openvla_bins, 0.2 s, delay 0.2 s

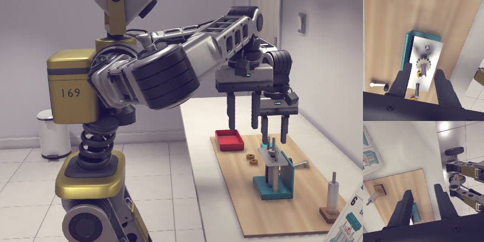R 130 4 964, 3 96 29, -100 5 -5, 37. L 251 49 1240, 3 96 29, -100 4 -5, 39. Base. Camera 581, -3 -96 -29

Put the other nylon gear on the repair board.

128 128 128 128 128 128 86 128 134 130 128 128 128 91 128 128 128
